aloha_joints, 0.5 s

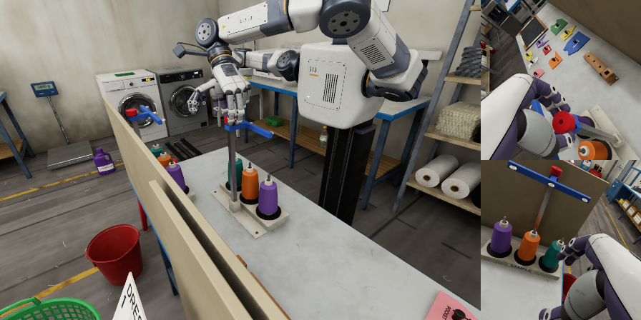R joints 42 92 -38 140 -126 57 -105, 458 -302 238, 25 22 -94, 96 -18 21, 73, tips 15 3 124, 24 91 126, 6 91 125, -10 40 66, -22 39 59. L joints 125 -1 -117 73 111 -109 144, 541 30 319, 0 0 -100, -11 -99 0, 24, tips 14 -26 124, 24 -65 125, 6 -65 125, -10 -43 56, -22 -42 51. Torso joints 658. Camera 857 555 535, -48 -73 -49, -82 57 -4
[2.184, -0.025, -2.037, 1.278, 1.943, -1.907, 2.514, 0.25, 0.014, -0.026, 0.124, 0.024, -0.065, 0.125, 0.006, -0.065, 0.125, -0.010, -0.043, 0.056, -0.022, -0.042, 0.051, 0.726, 1.610, -0.657, 2.442, -2.204, 0.992, -1.833, 0.76, 0.015, 0.003, 0.124, 0.024, 0.091, 0.126, 0.006, 0.091, 0.125, -0.010, 0.040, 0.066, -0.022, 0.039, 0.059, 0.658]

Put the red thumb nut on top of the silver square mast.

[2.235, 0.207, -1.955, 1.671, 1.599, -1.542, 1.940, 0.10, 0.016, -0.040, 0.121, 0.023, -0.057, 0.123, 0.006, -0.058, 0.123, -0.010, -0.043, 0.056, -0.021, -0.041, 0.052, 0.727, 1.605, -0.654, 2.439, -2.200, 0.997, -1.838, 0.76, 0.015, 0.003, 0.124, 0.024, 0.091, 0.125, 0.006, 0.091, 0.125, -0.010, 0.040, 0.066, -0.021, 0.039, 0.058, 0.657]
